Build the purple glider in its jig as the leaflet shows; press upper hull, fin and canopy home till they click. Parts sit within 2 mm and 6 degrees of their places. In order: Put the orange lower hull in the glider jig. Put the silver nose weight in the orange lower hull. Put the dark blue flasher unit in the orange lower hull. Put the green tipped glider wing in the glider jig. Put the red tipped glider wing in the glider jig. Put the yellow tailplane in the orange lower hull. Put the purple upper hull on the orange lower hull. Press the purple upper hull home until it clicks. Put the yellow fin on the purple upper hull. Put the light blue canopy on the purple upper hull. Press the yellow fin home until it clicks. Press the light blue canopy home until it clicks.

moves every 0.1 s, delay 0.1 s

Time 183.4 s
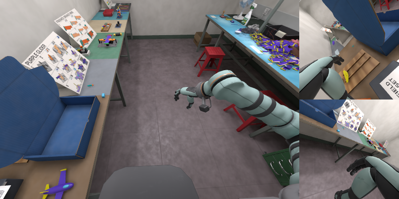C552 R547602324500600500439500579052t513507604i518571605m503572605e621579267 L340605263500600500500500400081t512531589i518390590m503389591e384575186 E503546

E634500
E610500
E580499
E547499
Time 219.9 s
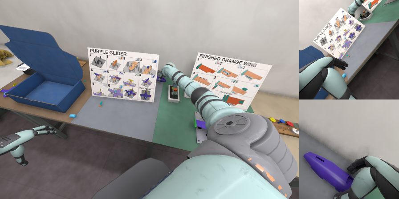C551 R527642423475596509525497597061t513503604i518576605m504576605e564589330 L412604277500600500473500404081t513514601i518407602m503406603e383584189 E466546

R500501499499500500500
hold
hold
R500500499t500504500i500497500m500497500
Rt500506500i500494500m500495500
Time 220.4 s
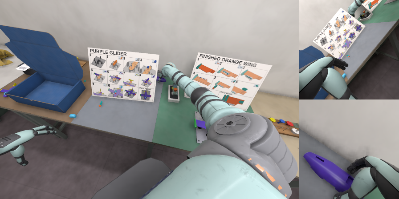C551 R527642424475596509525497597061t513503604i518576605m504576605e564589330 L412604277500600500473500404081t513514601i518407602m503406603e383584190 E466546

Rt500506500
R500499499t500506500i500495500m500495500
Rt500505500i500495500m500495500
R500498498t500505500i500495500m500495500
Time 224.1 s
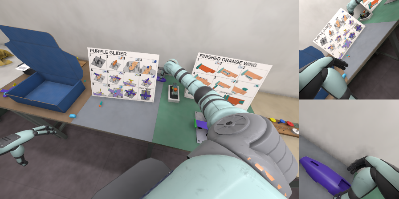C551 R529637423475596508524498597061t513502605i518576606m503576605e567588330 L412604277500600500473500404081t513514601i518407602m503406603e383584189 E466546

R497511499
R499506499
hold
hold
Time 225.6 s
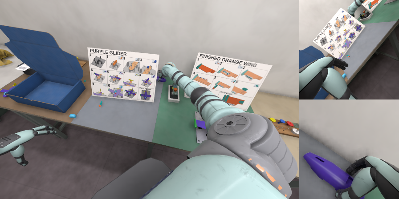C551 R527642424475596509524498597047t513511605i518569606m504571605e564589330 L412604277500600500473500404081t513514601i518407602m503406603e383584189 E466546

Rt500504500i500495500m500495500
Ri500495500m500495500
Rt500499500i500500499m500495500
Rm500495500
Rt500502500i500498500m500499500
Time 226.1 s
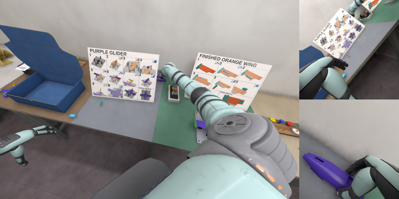C551 R527642424475596509524498597042t513512605i518566605m504567605e564589330 L412604277500600500473500404081t513514601i518407602m503406603e383584189 E466546

Rt500507499i500494500
Rt500512498i500492499m500498499
Rt500512498i500492499m500497499
Rt500507499i500496499
Rm500498500
hold
Ri500495500
hold
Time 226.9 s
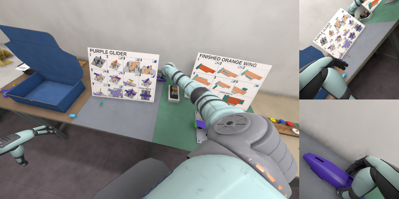C551 R527642424475596508524498597040t513513604i518565605m504567605e563589330 L412604277500600500473500404081t513514601i518407602m503406603e383584189 E466546

hold
R508499497
R515499495
R519500494
R519500494
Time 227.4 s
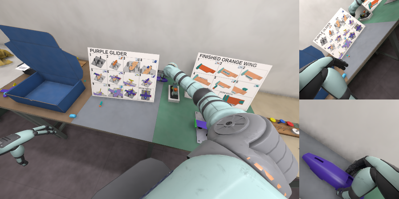C551 R531642422475596508524498597040t513513604i518564606m504567605e567589329 L412604277501600500473500404081t513514601i518407602m503406603e383584189 E466546

R519499495
R519500495
R519500495
R519499495
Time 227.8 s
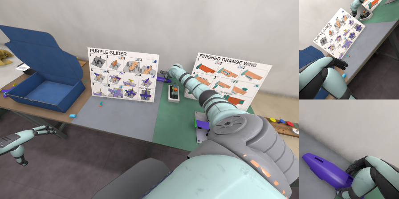C551 R539642421475596509524498597040t513513604i518564606m504567605e573590327 L412604277501600500473500404081t513514601i518407602m503406603e383584189 E466546

R519500495
R519500495
R518500495
R515500495
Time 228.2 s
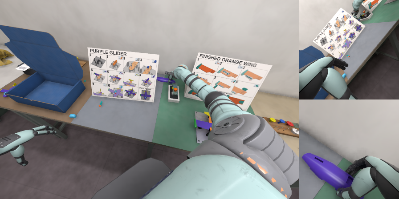C551 R547642419475596509524498597040t513513604i518564606m504567605e579589324 L412604277501600500473500404081t513514601i518407602m503406603e383584189 E466546

R510499496
Rt501506499i499495499
hold
hold
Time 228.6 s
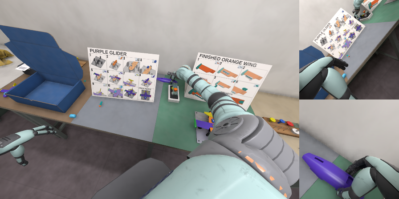C551 R550642418475596508524498597040t513513604i518564605m504567605e582589323 L412604277500600500473500404081t513514601i518407602m503406603e383584189 E466546

Rt500503500i500498500m500499500
Rt499500500i501500500m500501500
Rt500499500i500501500
Rt500499500i500502500m500502500
Rt500498500i500503500m500503500
Rt500497500i500503500m500504500
Rt500492500i500510500m500511500
Rt500492500m499512500
Rm499512500
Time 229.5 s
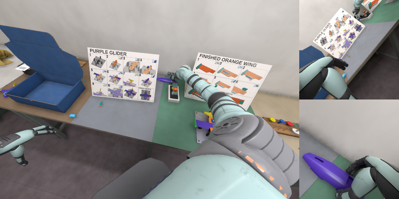C551 R550642418475596508524498597048t513509604i518569605m504571605e582589323 L412604277500600500473500404081t513514601i518407602m503406603e383584189 E466546

Rm499508500
hold
hold
R499496500m500501500
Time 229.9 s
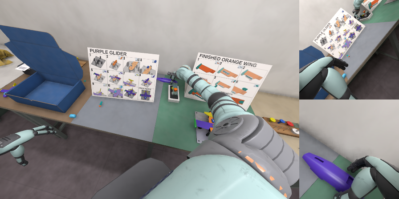C551 R550642418475596508524498597063t513503604i518576605m503582605e582589323 L412604277500600500473500404081t513514601i518407602m503406603e383584189 E466546

R498489500500500499500m500499500
R495487500499500497500m500496500
R491492501498499495500m500494500
R489496502497499494500
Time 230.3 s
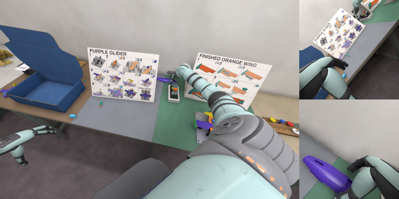C551 R549639418477597508524498597064t513502604i518576605m503581605e581588324 L412604277500600500473500404081t513514601i518407602m503406603e383584189 E466546

R488497502497499494500
R487498502498499494500
R487498502498499494500m500499500
R488498501497499494500
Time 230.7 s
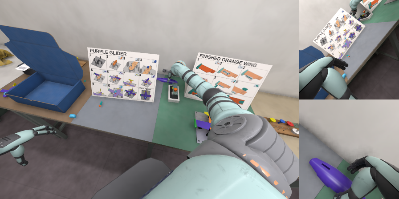C551 R544639420486599503523500597061t513502604i518576605m503577605e575587327 L412604277500600500473500404081t513514601i518407602m503406603e383584189 E466546

R488498501497499493500
R489498502498500493500
R489498501498500494500
R492498500498499496500
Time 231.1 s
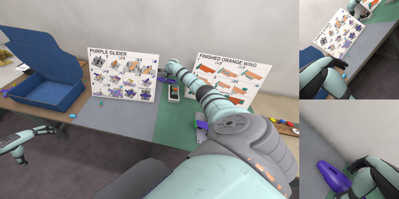C551 R539639421496600499522502598061t513502604i518576605m503576605e568586331 L412604277500600500473500404081t513514601i518407602m503406603e383584189 E466546

hold
R499498499
hold
hold
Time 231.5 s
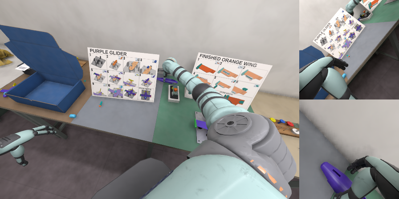C551 R537639421499600497521503598061t513502604i518576605m503576605e564585332 L412604277500600500473500404081t513514601i518407602m503406603e383584189 E466546

R501502499
R501506499
R500507499501501500500
R500506498
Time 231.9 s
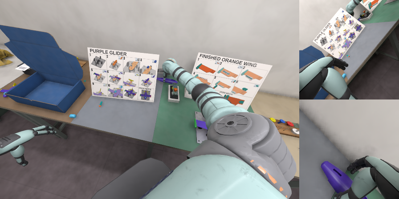C551 R537641421499600497521503598061t513502604i518576605m503576605e564586332 L412604277500600500473500404081t513514601i518407602m503406603e383584189 E466546

hold
hold
Rt500504500i500497500m500497500
Rt500506500i500495500m500495500
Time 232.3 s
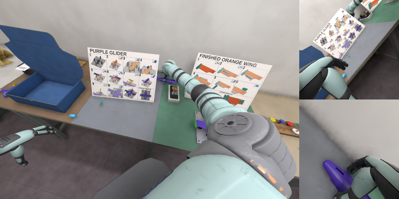C551 R537643421499600498522502598061t513502604i518576605m503577605e563586331 L412604277500600500473500404081t513514601i518407602m503406603e383584189 E466546

hold
Rt500505500i500495500m500495500
Rt500505500i500495500m500495500
Rt500505500i500495500m500495500
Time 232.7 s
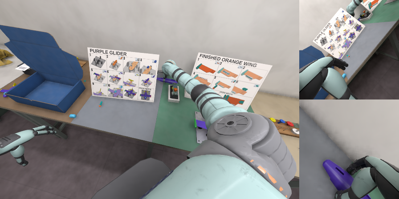C551 R537643421499600498522502598050t513508604i518571605m503572605e563586331 L412604277500600500473500404081t513514601i518407602m503406603e383584189 E466546

Rt500505500i500495500m500495500
Rt500504500i500495500m500495500
Rt500504500i500495500m500495500
Rt500499500i500495500m500501500
Rt500503500i500499500m500499500
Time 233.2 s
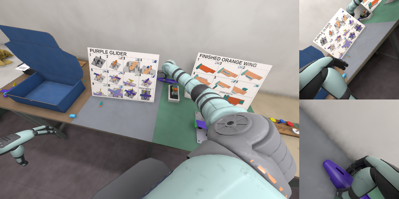C551 R537643421499600498522502598042t513512604i518566605m503567605e563586331 L412604277500600500473500404081t513514601i518407602m503406603e383584189 E466546

Rt500508499i500497499
Rt501513498i499494499m500496499
hold
Ri499493499m500495499
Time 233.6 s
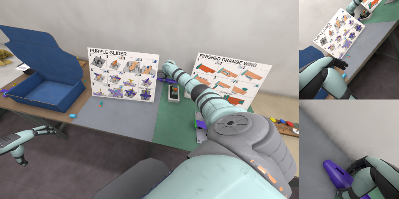C551 R537643421499600498522502598040t513514604i518566605m503567605e563586331 L412604277500600500473500404081t513514601i518407602m503406603e383584189 E466546

hold
R501499499
Rt500510499
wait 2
R501493499
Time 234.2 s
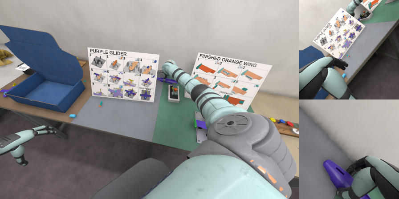C551 R537643421499600498522502598040t513513604i517565605m503566605e563586331 L412604277500600500473500404081t513514601i518407602m503406603e383584189 E466546

R502486500
R505483500
R506484499t500508499i500495500m500497500
R504489499
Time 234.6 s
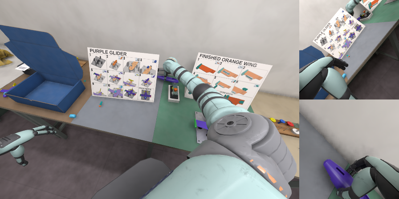C551 R539638421499600498522502598040t513513604i517565605m503566605e565585331 L412604277500600500473500404081t513514601i518407602m503406603e383584189 E466546

hold
hold
hold
R509494498500498500500
R518490497500497500500e517493498
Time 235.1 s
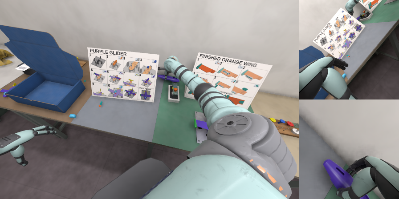C551 R539636421499600498522502598040t513513604i517566605m503567605e566584332 L412604277500600500473500404081t513514601i518407602m503406603e383584189 E466546

R520486495500496500500
R519483493500494500500
R513480490500493500500
R506477487500492500500
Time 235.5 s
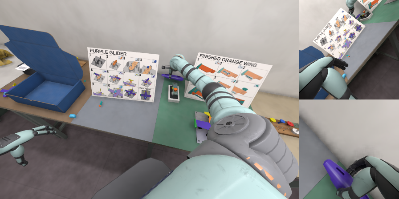C551 R547631420500600498515502599040t513513604i517566605m503567605e576582330 L412604277500600500473500404081t513514601i518407602m503406603e383583189 E466546

R500475485500491500500
R497475483499491500500t499509499i500494499m500496499
R493477482499492500500t499511499i500493499
R489480481500495500500
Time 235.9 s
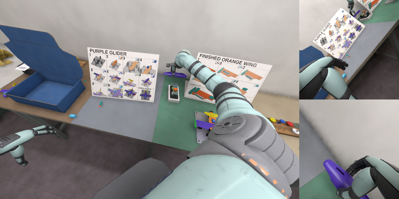C551 R548621414500600498502502600040t513513604i517566605m503567605e585578327 L412604277500600500473500404081t513514601i518407602m503406603e383584189 E466546

R486483480t501511498
R484486479
R483488478499502501500
R484490478499504501500
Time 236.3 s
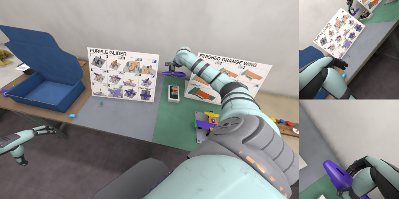C551 R542614406500600499498501600040t512514604i518565605m503567605e590575325 L412604277500600500473500404081t513514601i518407602m503406603e383584189 E466546

R487493480500507500500
R491496482500509500500
R493498484499510500500
R495498485499510500500t501509499i500495499
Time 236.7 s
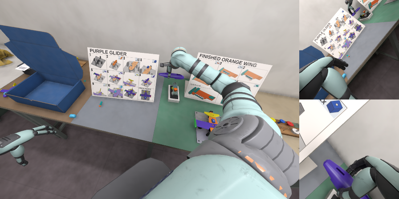C551 R537612397500600499508501600040t512514604i518565605m503566605e591575324 L412604277500600500473500404081t513514601i518407602m503406603e383584189 E466546

R495498487500508500500t501507499m500497499
R496499489500506500500
R498498493500504500500
Rt500509499
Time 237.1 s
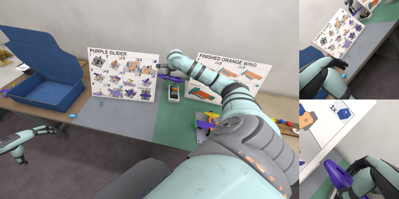C551 R535612392499600498521502598040t513513604i518565605m503566605e590576324 L412604277500600500473500404081t513514601i518407602m503406603e383584189 E466546

Rt500510499
Rt500511499i500494500m500496500
Rt501512499
hold
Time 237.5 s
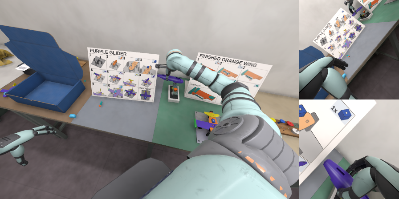C551 R535612391499600498522502598040t512514604i518565605m503567605e590576325 L412604277500600500473500404081t513514601i518407602m503406603e383584189 E466546

Rt501507499i500495499m500497499 B501502497
B503506487
Rt500507499 B506512473
B510518459
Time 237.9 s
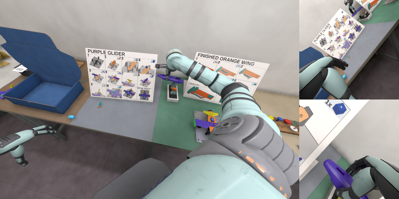C551 R534612391499600498522502598040t513513604i518565605m503566605e589576326 L411604277500600500473500404081t513514601i518407602m503406603e383584188 E466546

B514523447
B516527438
B518530432
B519532428
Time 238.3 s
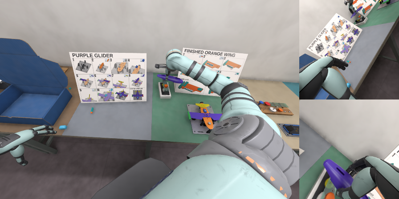C551 R534612391499600498522502598040t513513604i518565605m503566605e589576327 L411604277501600500473500404081t513514601i518407602m503406603e386584186 E466546

B519531428
B518530430
B516528436
B514524444
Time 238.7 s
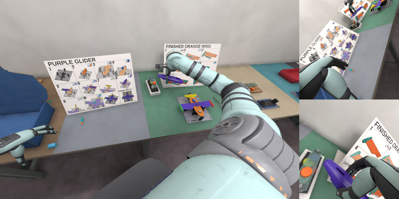C551 R535612391500600498522502598040t513513604i518565605m503566605e590576327 L412604277501600500473500404081t513514601i518407602m503406603e386584187 E466546

B511519456
B508514468
B504508482
B502504492
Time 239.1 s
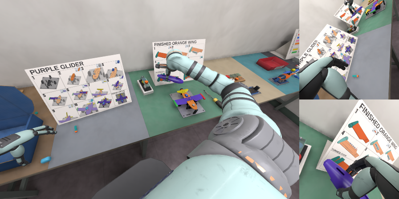C551 R535612391500600498522502598040t513513604i518565605m503566605e591576325 L412604277501600500473500404081t513514601i518407602m503406603e385583188 E466546

B501507489
B502514475
B504521461
B506527449
